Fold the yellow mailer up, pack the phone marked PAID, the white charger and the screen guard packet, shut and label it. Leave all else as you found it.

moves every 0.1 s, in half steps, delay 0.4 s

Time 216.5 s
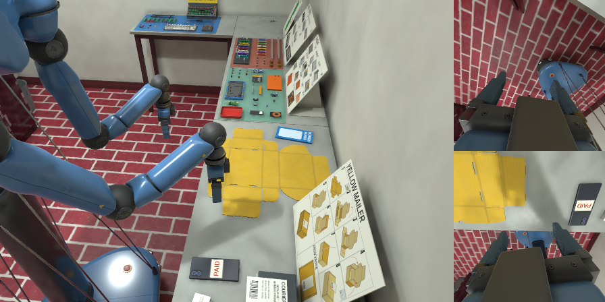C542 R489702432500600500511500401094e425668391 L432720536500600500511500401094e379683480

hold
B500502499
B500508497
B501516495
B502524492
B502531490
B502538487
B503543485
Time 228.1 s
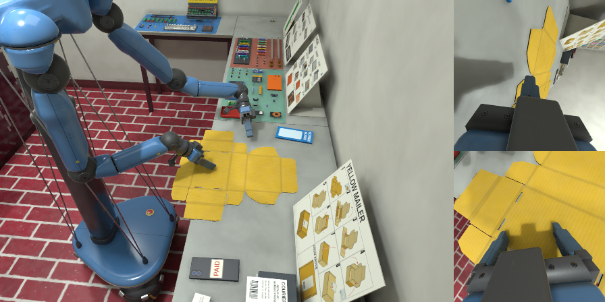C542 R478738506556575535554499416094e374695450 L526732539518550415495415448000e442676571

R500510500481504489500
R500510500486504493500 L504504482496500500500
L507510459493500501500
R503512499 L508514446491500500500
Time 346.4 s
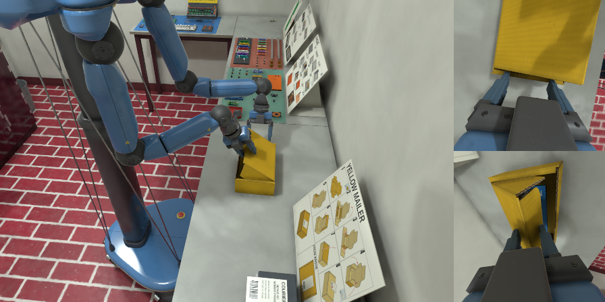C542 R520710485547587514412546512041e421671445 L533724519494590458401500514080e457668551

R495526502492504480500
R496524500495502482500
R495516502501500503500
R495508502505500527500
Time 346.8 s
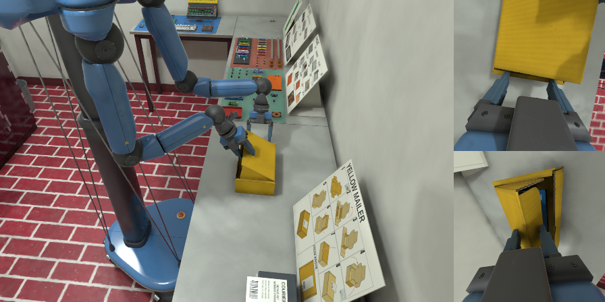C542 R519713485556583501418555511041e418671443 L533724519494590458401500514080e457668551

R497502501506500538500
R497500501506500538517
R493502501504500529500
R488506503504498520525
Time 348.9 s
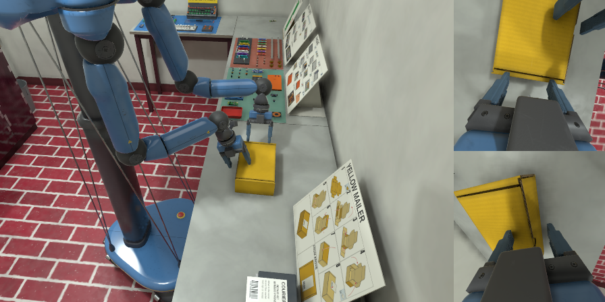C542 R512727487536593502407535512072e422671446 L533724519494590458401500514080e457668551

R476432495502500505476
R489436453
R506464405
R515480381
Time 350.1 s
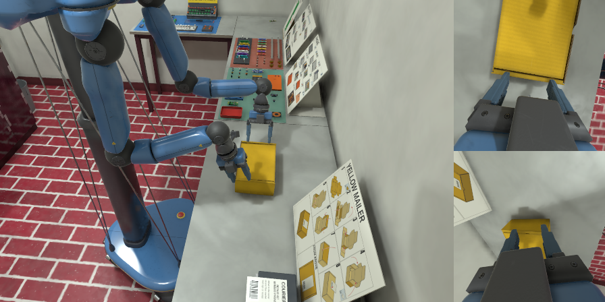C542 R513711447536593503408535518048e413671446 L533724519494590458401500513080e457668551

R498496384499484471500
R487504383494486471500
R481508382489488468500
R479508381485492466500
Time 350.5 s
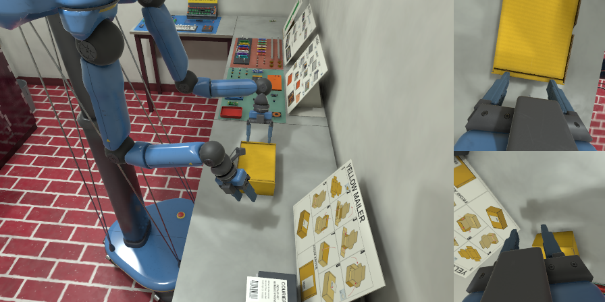C542 R517707421551586504420546540048e414671449 L533724519494590458401500513080e457668551

R478510380482494464500
R476510380477496465500
R476508380474500466500
R477508382471504468500
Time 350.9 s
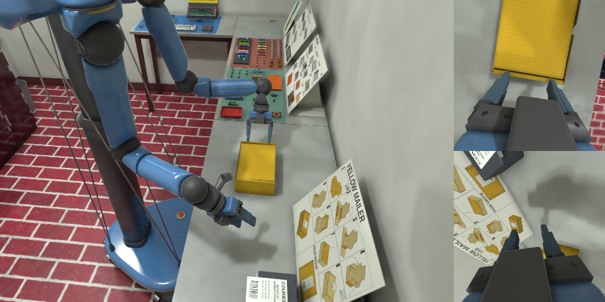C542 R513708395570571507430565529048e419671449 L533724519494590458401500513080e457668551

R479508392471506473500
R487504430481506484500
R496502471492502494500
R501500494
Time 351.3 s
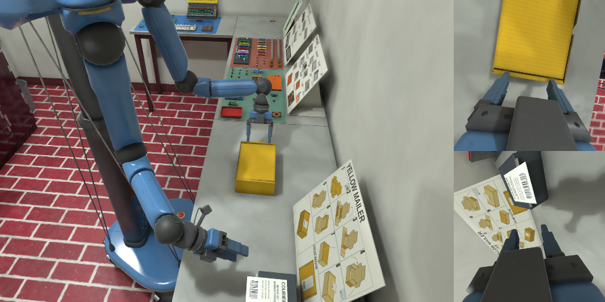C542 R508710369586551499450585515048e424671440 L533724519494590458401500513080e457668551

hold
hold
hold
hold
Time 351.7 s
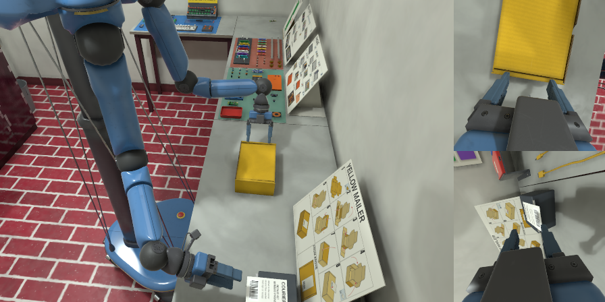C542 R505711356591540491460592506048e425670435 L533724519494590458401500513080e457668551

hold
R504502502
R505502503
hold
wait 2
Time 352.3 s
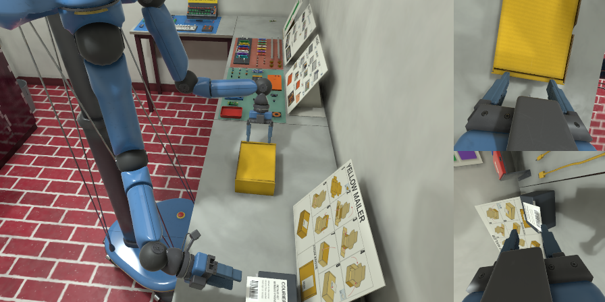C542 R505711356591540491460591506048e425670435 L533724519494590458401500513080e457668551

R511524501497500479482
R520546501493500459500
R523550498493502459500
R529544496495502469500
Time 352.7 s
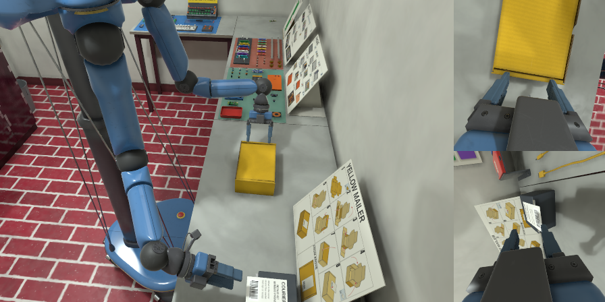C542 R506711357591540491460591506048e425670435 L533724519494590458401500513080e457668551

R530530497497502483500
R528514498
R524504501500500500500
R522502500500500500470
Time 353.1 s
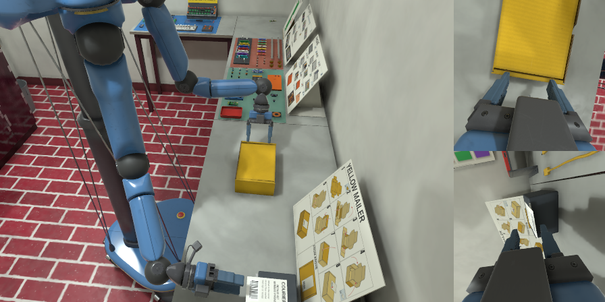C542 R510721357599513490487599502031e429668424 L533724519494590458401500513080e457668551

R517500497
hold
R504502500
hold
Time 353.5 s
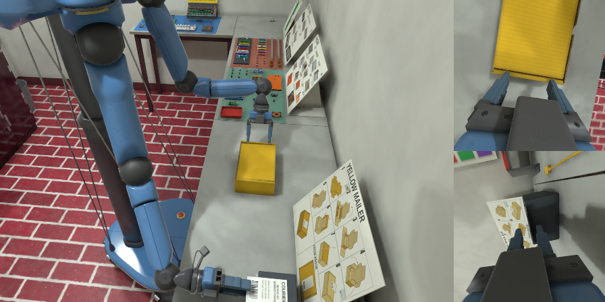C542 R516722356599510489490600501015e433667420 L533724519494590458401500513080e457668551

hold
R490492502501500507500
R476478504503500512500
R466472506504500515500
R469468505501500516500
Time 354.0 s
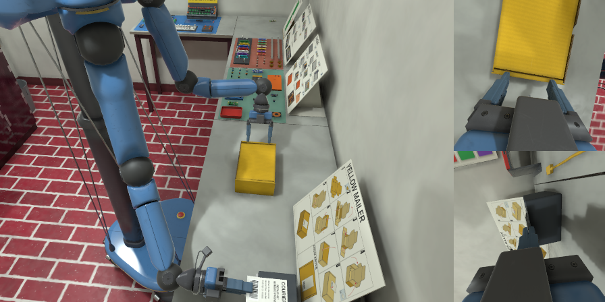C542 R516722356599509489491600501000e433666419 L533724519494590458401500513080e457668551

R473468505501500516500
R479466503504500520500
R488452507505500531500
R498436514506500543500
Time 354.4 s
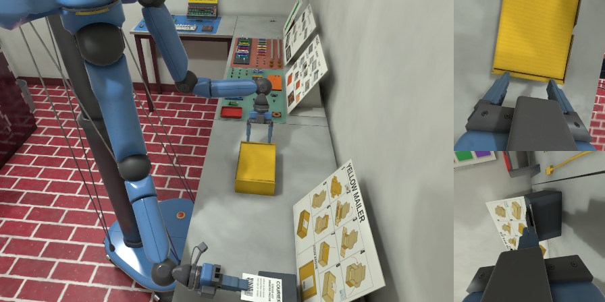C542 R511717357598519489481598503000e427670430 L533724519494590458401500513080e457668551

R512442535506500538500
R529460560503502526500
R541476582503502517500
R547484591503500512500
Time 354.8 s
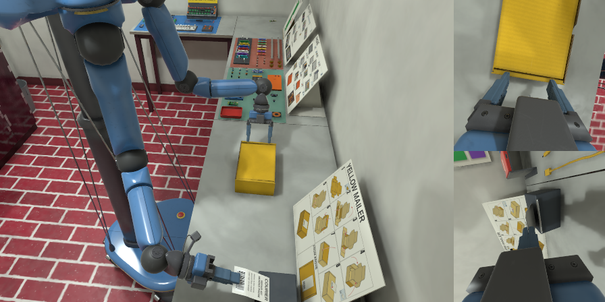C542 R506708358592538490462592505000e424671438 L533724519494590458401500513080e457668551

R549488597501500512500
R550488599501500512500
R550488599501500512500
R548490599501500512500
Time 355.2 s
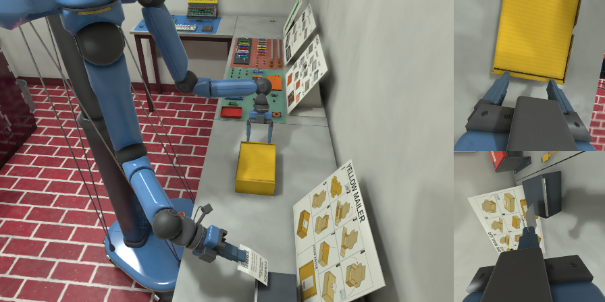C542 R512699372583556490445583508000e421671446 L533724519494590458401500513080e457668551

R541492600500500509500
R531496602502500505500
R516502605502500501500
R506506607500500496500
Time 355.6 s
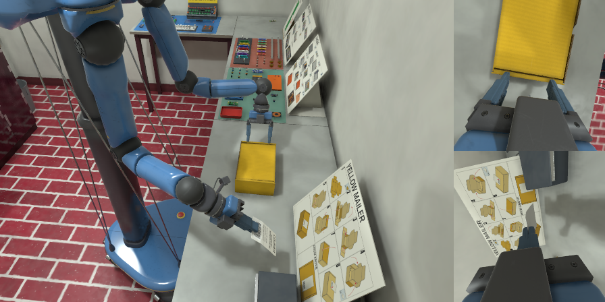C542 R522697394577563490438578508000e415671450 L533724519494590458401500513080e457668551

R498508610499498493500
R498510610500498491500
R498510610502498492500
R498510610501500494500
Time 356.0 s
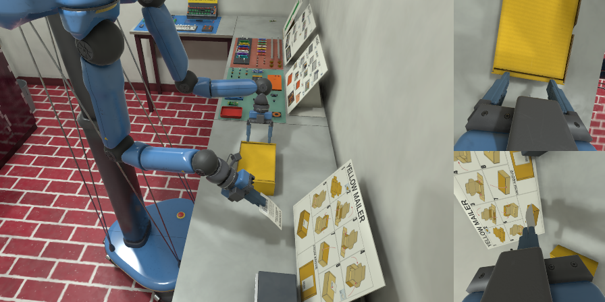C542 R527696417575565489435576509000e408670450 L533724519494590458401500513080e457668551

R499510608499500493500
R498510610499498493500
R498510610501498494500
R499510608501500494500
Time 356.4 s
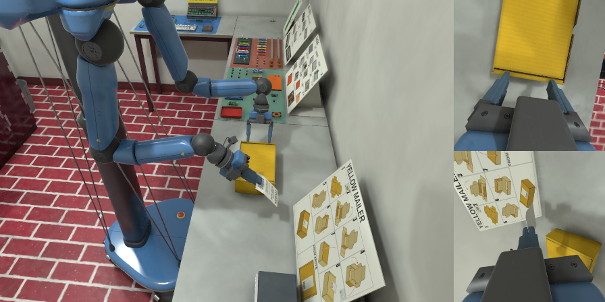C542 R526698441579561489440580508000e400669444 L533724519494590458401500513080e457668551

R500510606501500494500
R500508602500500496500
R499506571499500497500
R500504531
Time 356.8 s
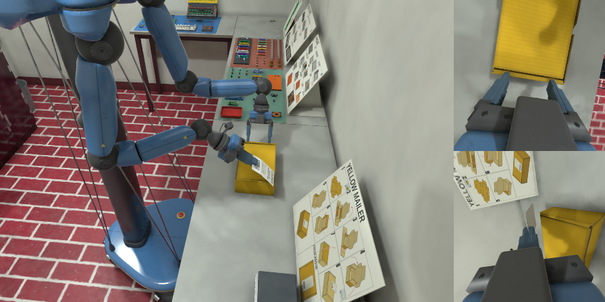C542 R525699465582556489445583507000e406669437 L533724519494590458401500513080e457668551

hold
R503502499502498501500
hold
hold
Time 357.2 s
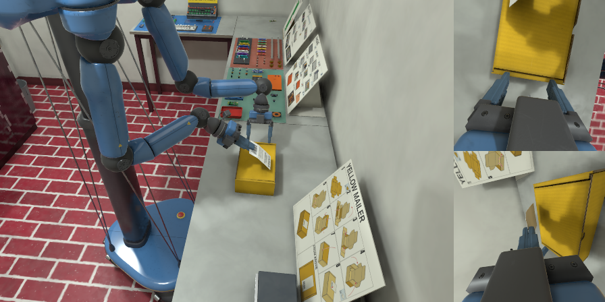C542 R524700483584552488448585507000e413671439 L533724519494590458401500513080e457668551

R504514502
R506528501
R504532500
R503530499
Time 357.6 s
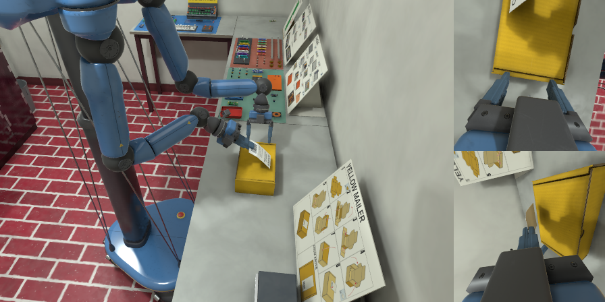C542 R524701484584553489448585507000e413671439 L533724519494590458401500513080e457668551

R497526501
R495524502
R492524503
R491524500
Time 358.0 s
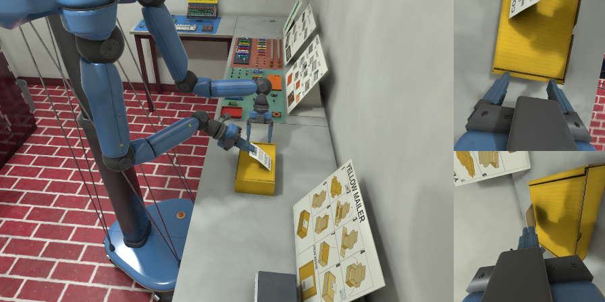C542 R524706484584553489448585507000e414671439 L533724519494590458401500513080e457668551

R488528501
R488534501
R492534503
R495528502500500500512
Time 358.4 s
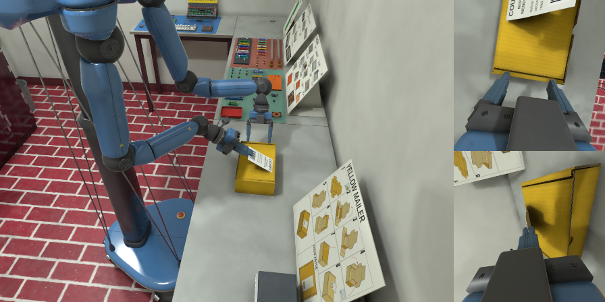C542 R522711484584553489448585507000e413671438 L533724519494590458401500513080e457668551

R500516500
hold
hold
R497500501
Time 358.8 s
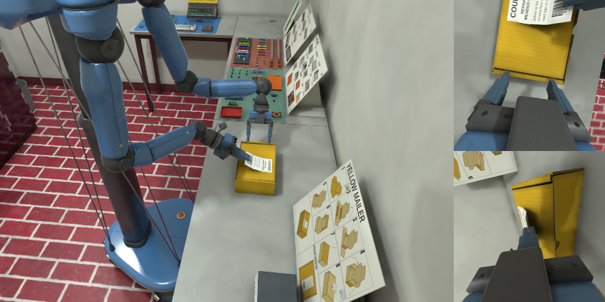C542 R520718484584553489448585507000e413671438 L533724519494590458401500513080e457668551

R486496502
R471490504500500504500
R462486506503500517500
R469488505504502533512
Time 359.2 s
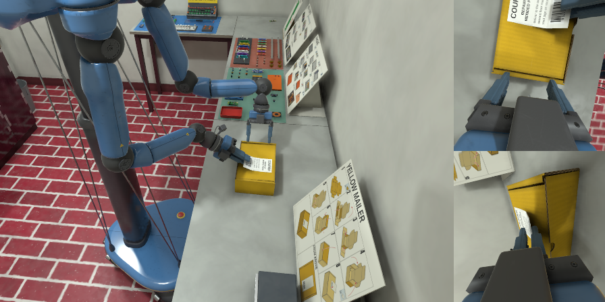C542 R520719484584552489448585507012e413670438 L533724519494590458401500513080e457668551

R507492499506510547500
R546498493509518555500
R562504492510512562500
R559510493512502568500
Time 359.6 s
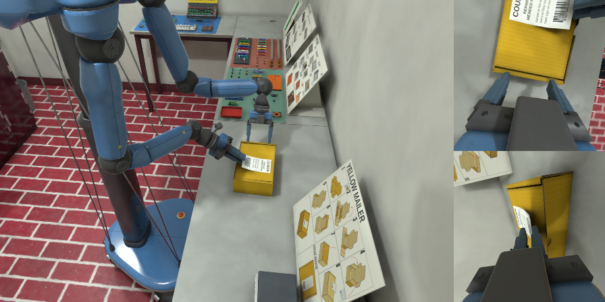C542 R513717485579560489441580508012e411670436 L533724519493590458401499513080e458668551

R553516497515494574500
R544520497516486577500
R528522498512488553500
R512526499506496520500
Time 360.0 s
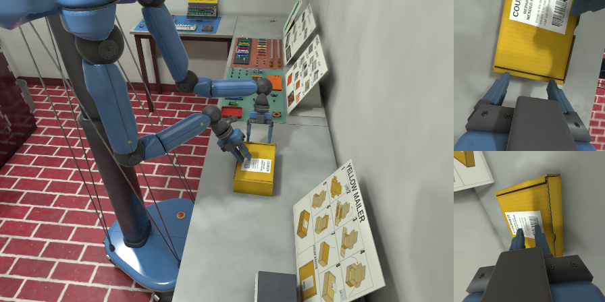C542 R522717484546588488414547518024e430671451 L533724519493590458401499513080e458668551

R500522500
R500508500501500498500
R500496500
R500484500500500500540
